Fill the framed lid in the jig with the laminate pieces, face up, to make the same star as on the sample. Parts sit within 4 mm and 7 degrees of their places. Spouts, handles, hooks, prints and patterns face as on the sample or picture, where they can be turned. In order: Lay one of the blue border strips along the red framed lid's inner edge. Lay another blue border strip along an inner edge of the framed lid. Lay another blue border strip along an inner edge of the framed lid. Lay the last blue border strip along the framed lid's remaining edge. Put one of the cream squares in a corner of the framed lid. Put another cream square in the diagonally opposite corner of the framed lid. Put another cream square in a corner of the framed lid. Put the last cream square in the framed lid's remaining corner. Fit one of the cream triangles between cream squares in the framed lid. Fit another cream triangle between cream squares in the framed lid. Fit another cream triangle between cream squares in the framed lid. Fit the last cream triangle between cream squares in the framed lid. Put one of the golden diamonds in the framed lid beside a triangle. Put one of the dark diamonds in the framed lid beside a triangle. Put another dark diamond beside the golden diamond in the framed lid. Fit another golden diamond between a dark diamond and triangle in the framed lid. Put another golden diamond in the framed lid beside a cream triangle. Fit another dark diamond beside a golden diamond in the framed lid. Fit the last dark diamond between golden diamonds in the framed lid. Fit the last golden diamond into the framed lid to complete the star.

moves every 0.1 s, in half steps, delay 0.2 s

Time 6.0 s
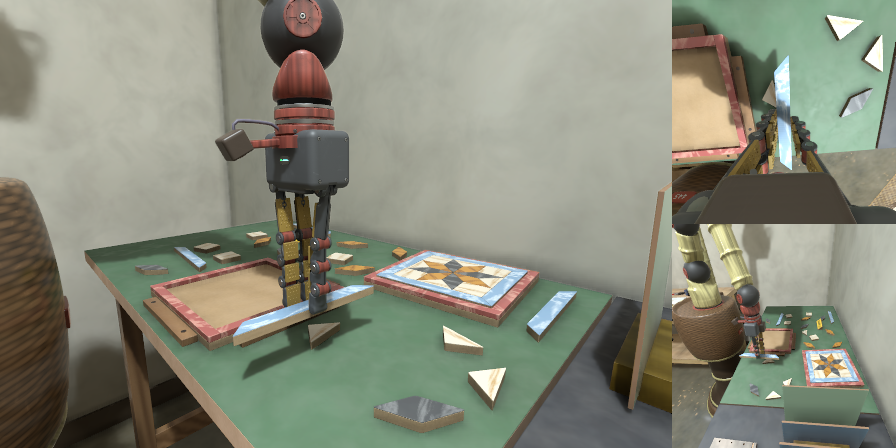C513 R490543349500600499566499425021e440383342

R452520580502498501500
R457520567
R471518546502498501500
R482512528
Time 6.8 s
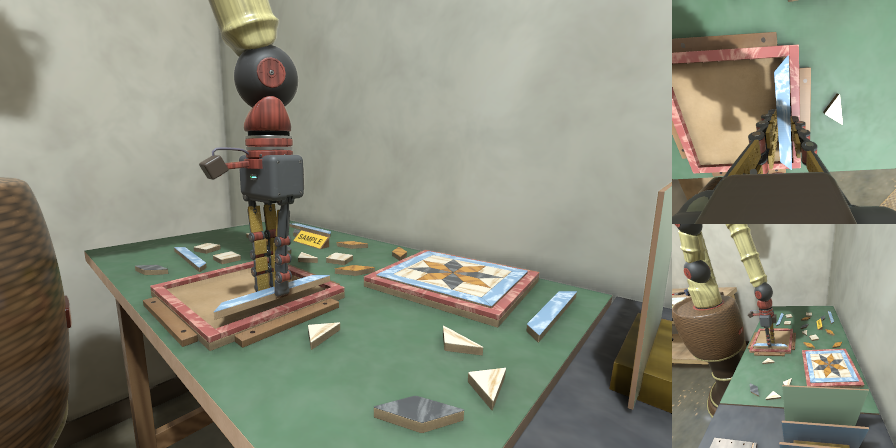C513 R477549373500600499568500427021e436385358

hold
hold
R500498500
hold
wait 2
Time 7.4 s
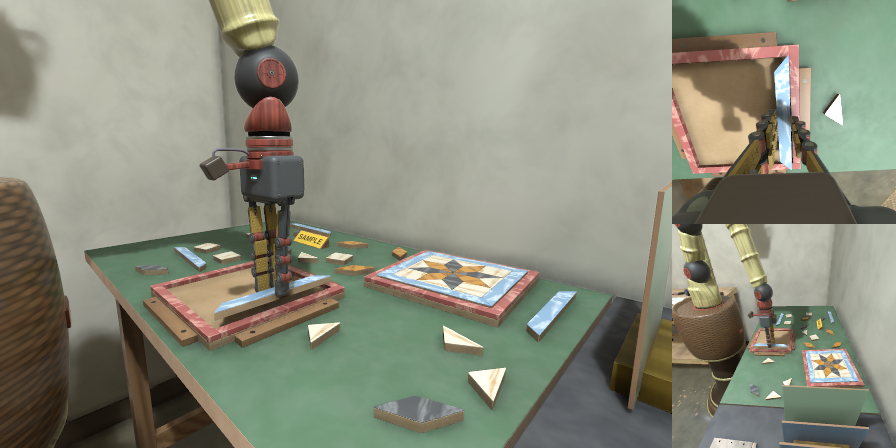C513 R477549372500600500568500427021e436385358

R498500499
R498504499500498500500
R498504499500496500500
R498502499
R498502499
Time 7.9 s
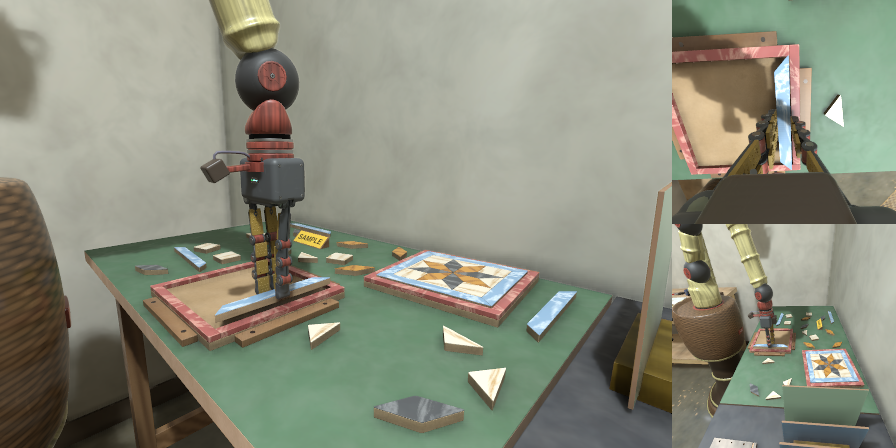C513 R477550372499600500569500427021e437386358

hold
R498502499
R498502499
R499504498
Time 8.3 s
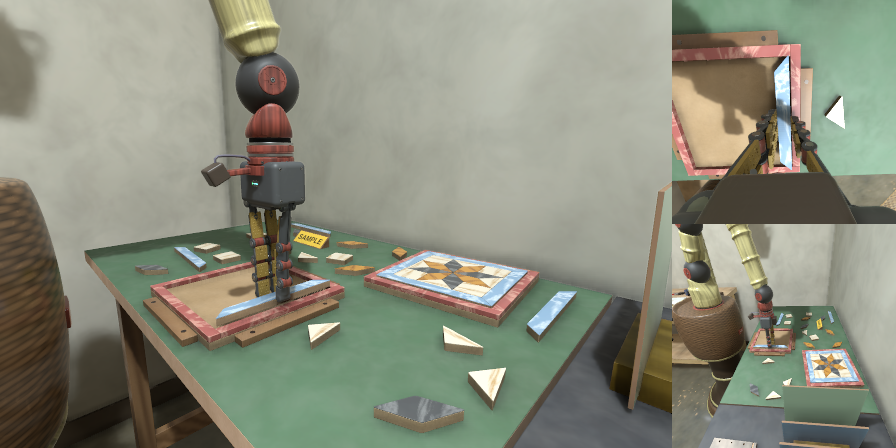C513 R477551373500600500569500428021e438386358

R501504496
R502504494
hold
hold
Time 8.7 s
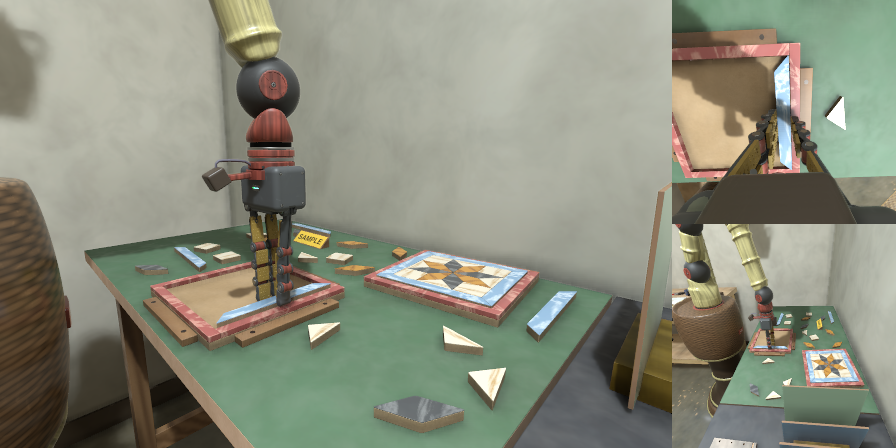C513 R478553372499600500569500428021e439387358

hold
R498498499500500500513
hold
hold
hold
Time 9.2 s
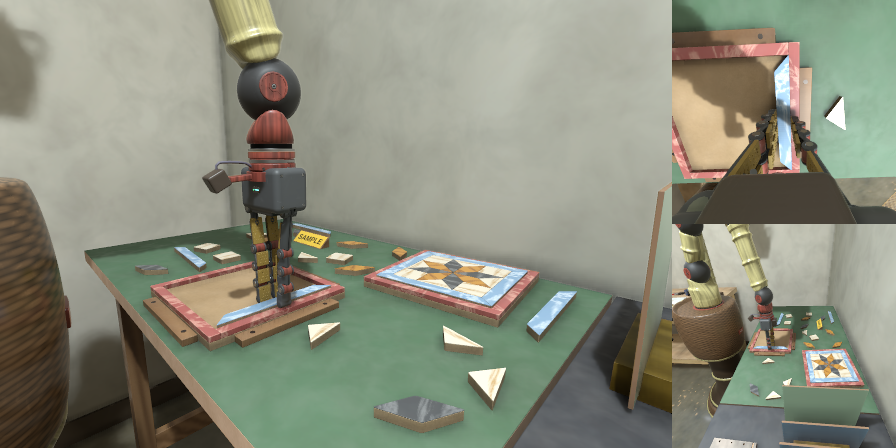C513 R478553372499600500569500428021e439388358

hold
hold
R500496500
R500490500
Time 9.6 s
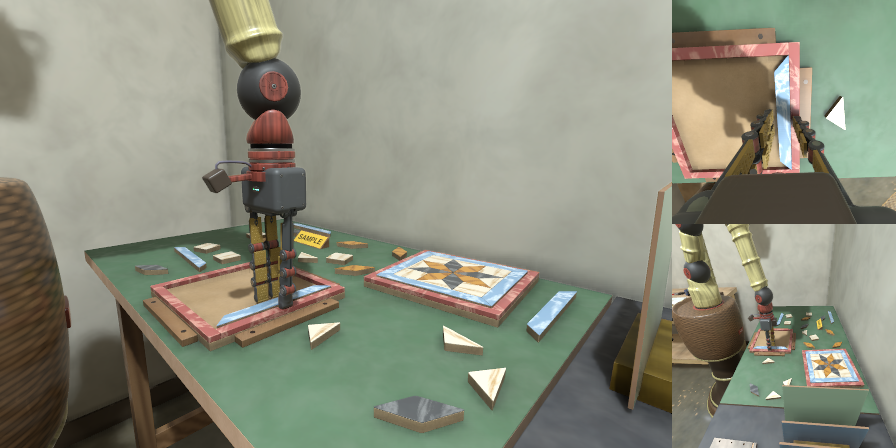C513 R478553372499600500569500428033e439388358

R501480498
R511470499
R527462499
R556460499
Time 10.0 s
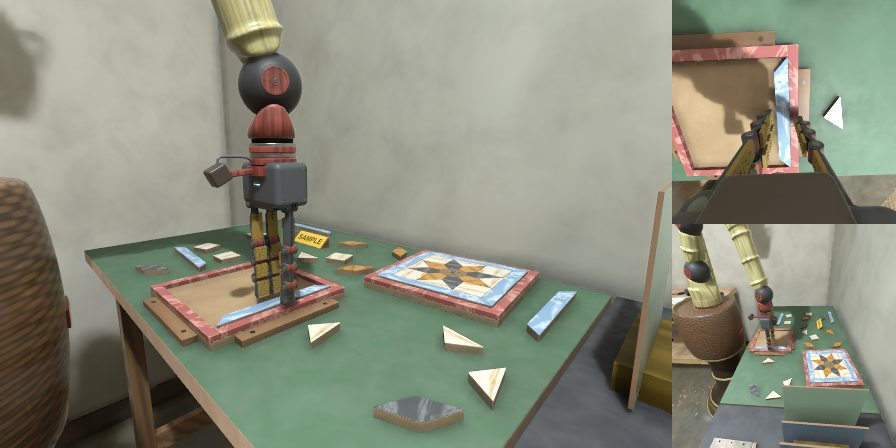C513 R478551372499600500569500428034e438387358

R579466498
R599478500
R610490498
R614496499
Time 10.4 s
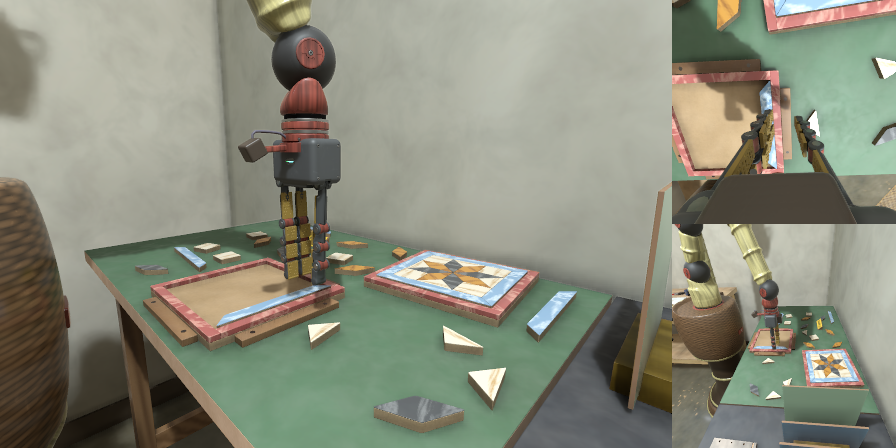C513 R492544372499600500569501428034e439385356

R612496499501498498500
R612496499
R612496499
R612496499
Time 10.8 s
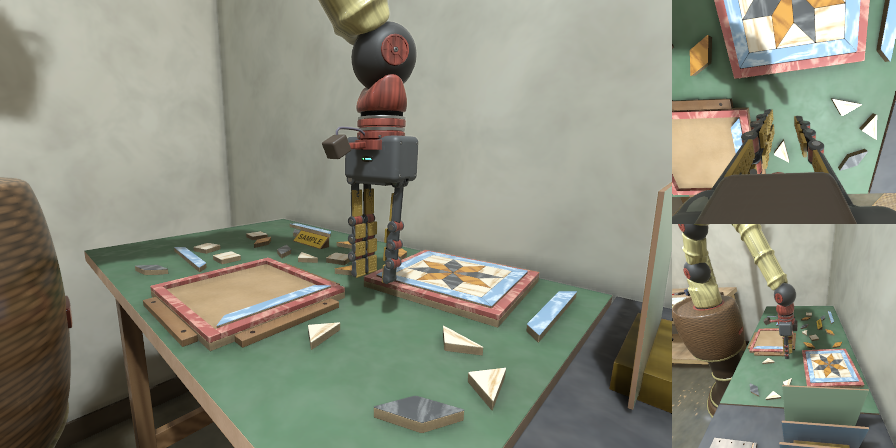C513 R514543372498600500570501428034e450393355

R614496499
R614496499
R612496499499498498500
R612496501
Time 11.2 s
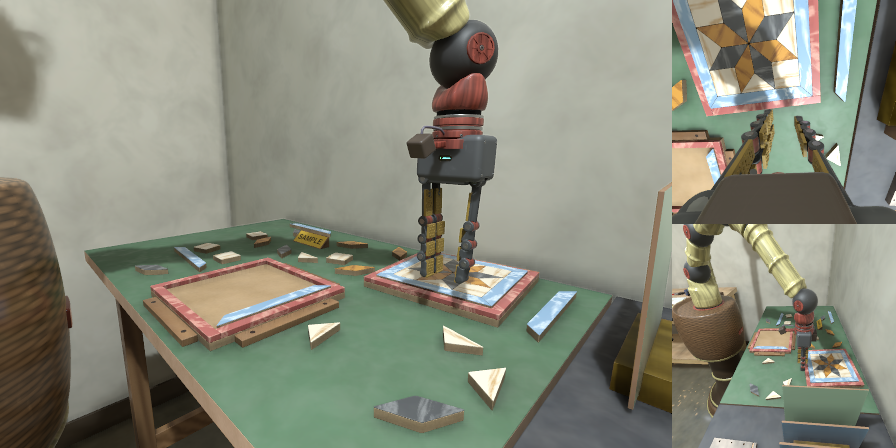C513 R543543371498600500570501428034e463405354

R612500501
R599510500501500496500
R583524499
R558534501
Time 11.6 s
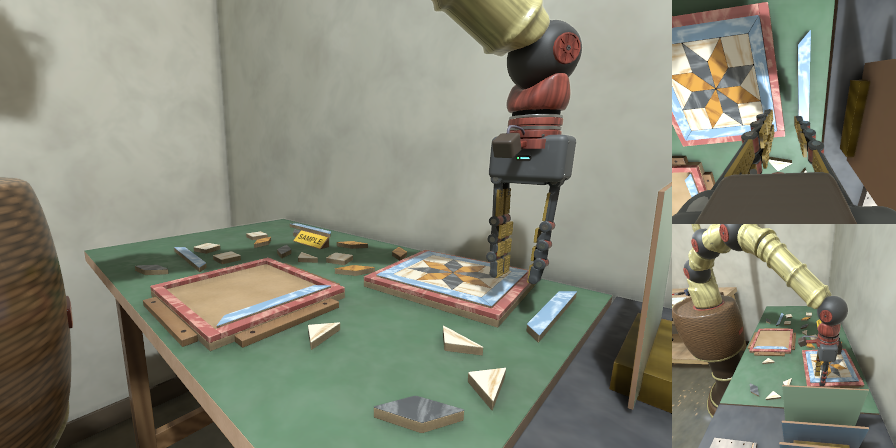C513 R568544371498600499570501429034e475424354

R535538501
R514532502
R500522500
R496508499
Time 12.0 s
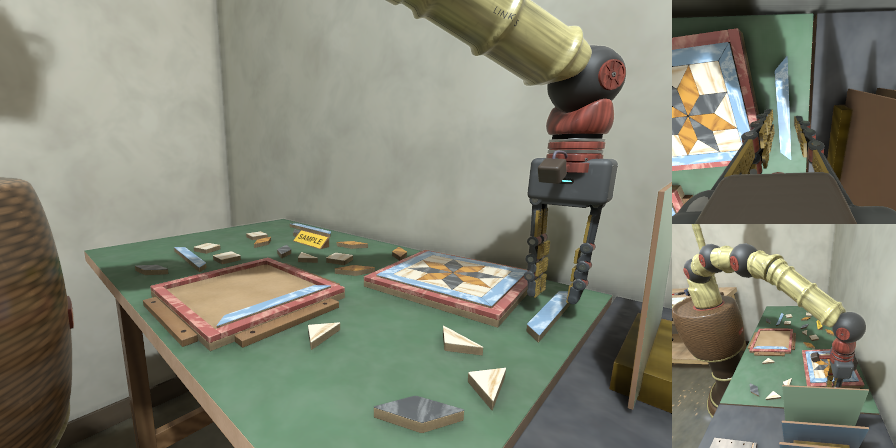C513 R579551371498600500570501429034e482445354

hold
hold
R496498501
hold
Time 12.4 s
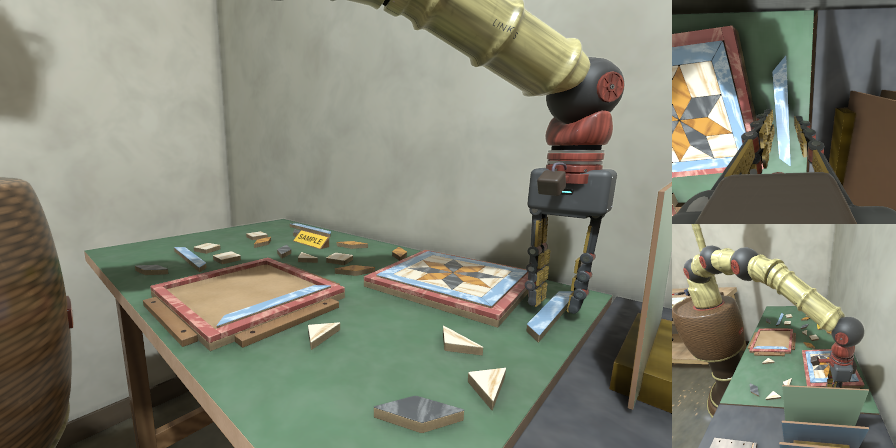C513 R580554371499600500570500429034e483448354

R496496501
hold
R494492500
hold
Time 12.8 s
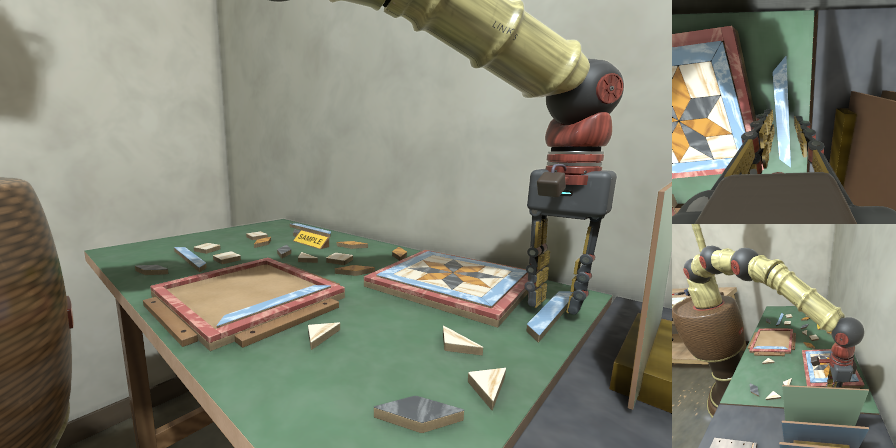C513 R580555371499600500570500429034e483448354

R494494500
hold
hold
R494506500500498500483
R493512502
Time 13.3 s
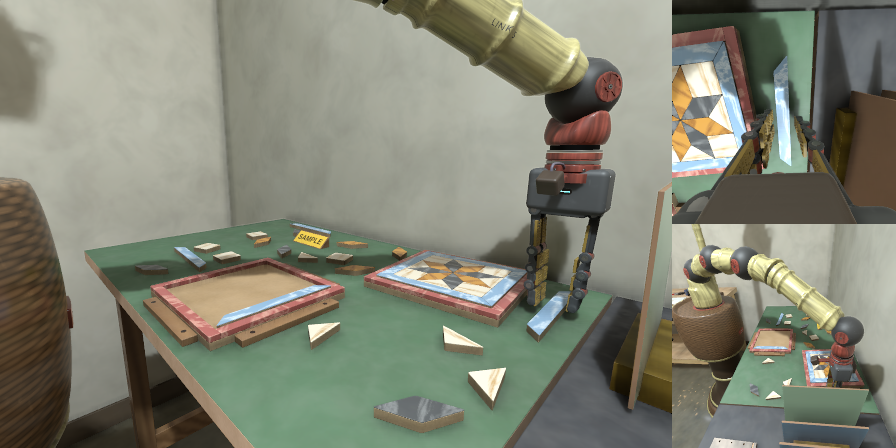C513 R580554371499600500570500429034e482447354

R493510502
hold
hold
hold
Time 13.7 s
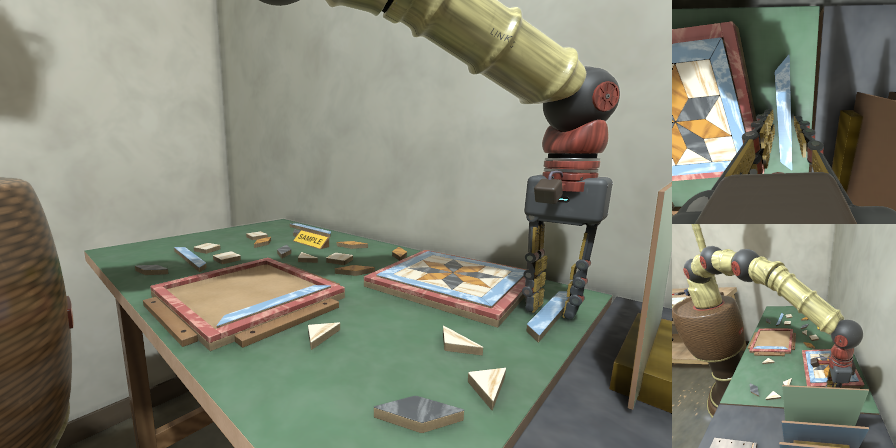C513 R579557372499600500571500430033e483449355

hold
hold
hold
hold
hold
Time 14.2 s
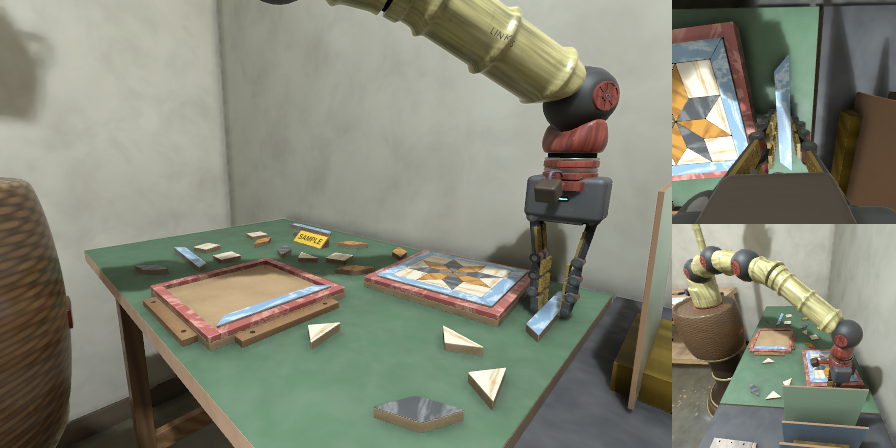C513 R579557372499600500571500430021e483449355

R496494501
R496484501
R494470500
R480454505500494500500
R460448510500486500500
R437446518500474500500
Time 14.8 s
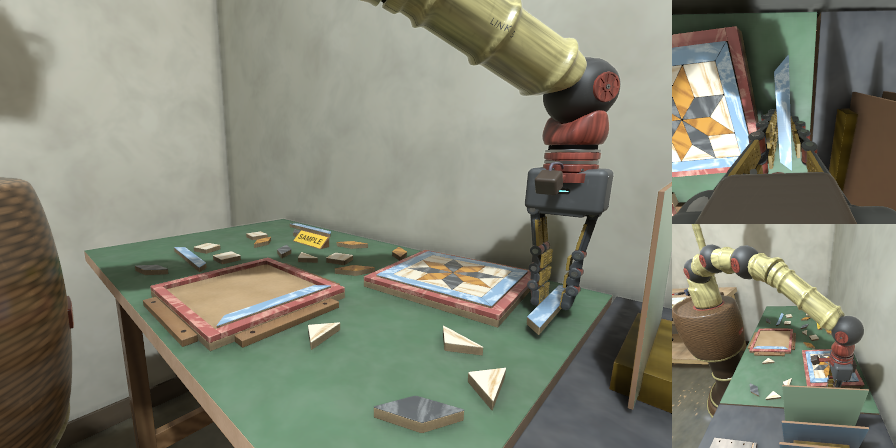C513 R579553372500600500571500430021e482446355

R415452525500464500500
R396470532499456502500
R385486535499452502500
R381496536499450502500
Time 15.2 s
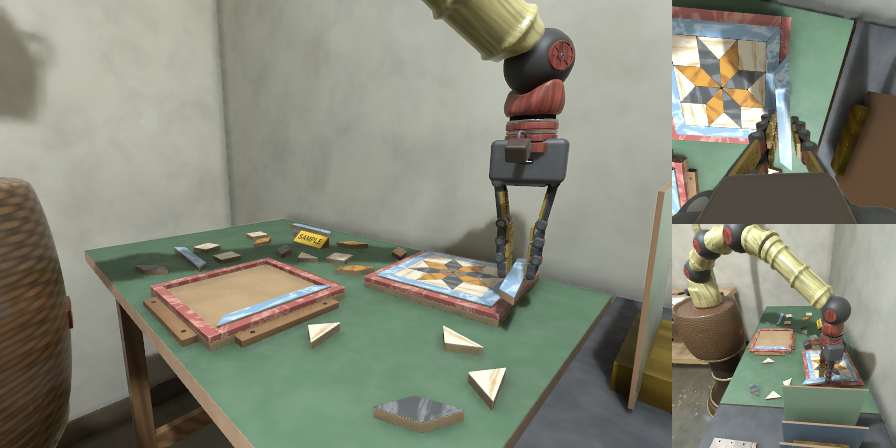C513 R567545375501600500583500444021e475425356

R383496535499450502500
R383496535499450502500
R382498537499450502500
R381496536499450502500
